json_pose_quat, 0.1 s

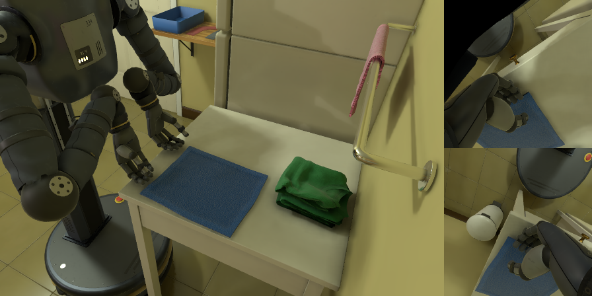R 330 -129 849, 86 -30 -41, -39 14 -91, 28, tips 15 26 124, 21 68 125, 4 68 126, -13 69 122, -27 70 109. L 349 69 848, 91 -2 -42, 42 -1 91, 27, tips 15 -26 124, 21 -68 126, 4 -68 126, -13 -69 122, -28 -70 110. Base. Camera 717 -635 1422, -25 75 -61, 94 34 4
{"right": {"position": [0.330, -0.129, 0.849], "rotation": [0.315, -0.487, 0.685, -0.440], "gripper": 0.028, "thumb": [0.015, 0.026, 0.124], "index": [0.021, 0.068, 0.125], "middle": [0.004, 0.068, 0.126], "ring": [-0.013, 0.069, 0.122], "little": [-0.027, 0.070, 0.109]}, "left": {"position": [0.349, 0.069, 0.848], "rotation": [0.383, 0.604, 0.590, 0.376], "gripper": 0.027, "thumb": [0.015, -0.026, 0.124], "index": [0.021, -0.068, 0.126], "middle": [0.004, -0.068, 0.126], "ring": [-0.013, -0.069, 0.122], "little": [-0.028, -0.070, 0.110]}, "base": [0.000, 0.000, 0.000]}

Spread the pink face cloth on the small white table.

{"right": {"position": [0.322, -0.126, 0.851], "rotation": [0.321, -0.484, 0.681, -0.446], "gripper": 0.030, "thumb": [0.015, 0.024, 0.124], "index": [0.021, 0.070, 0.125], "middle": [0.004, 0.069, 0.126], "little": [-0.027, 0.071, 0.109]}, "left": {"position": [0.343, 0.071, 0.850], "rotation": [0.393, 0.601, 0.582, 0.382], "gripper": 0.031, "thumb": [0.015, -0.024, 0.124], "index": [0.021, -0.070, 0.126], "middle": [0.004, -0.070, 0.126], "little": [-0.028, -0.072, 0.110]}}
